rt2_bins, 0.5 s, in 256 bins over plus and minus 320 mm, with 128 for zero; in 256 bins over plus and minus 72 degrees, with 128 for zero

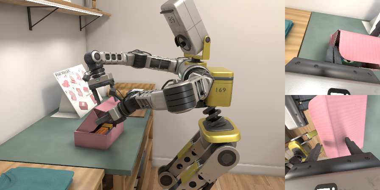R 452 99 184, -31 6 -95, 93 -19 -31, 79. L 463 221 127, 83 -18 -53, -23 -97 -3, 2. Base. Camera 220 1199 499, 6 -97 -25, -100 -6 1

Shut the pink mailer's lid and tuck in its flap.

0 128 128 125 129 128 128 71 128 128 128 128 128 129 255 128 128 128
